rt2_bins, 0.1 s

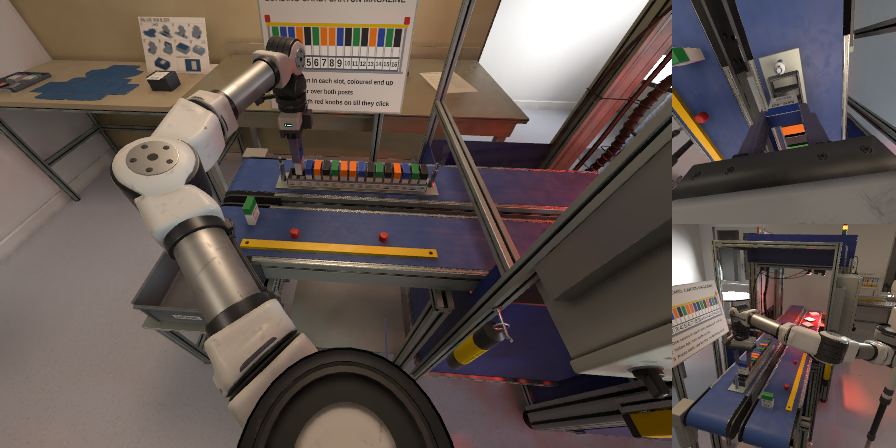R 835 157 1008, 0 0 -100, 100 1 0, 43. Base. Camera 248 6 1394, 66 5 -75, 8 -100 0

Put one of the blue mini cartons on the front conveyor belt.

0 115 134 130 128 128 128 169 128 128 128
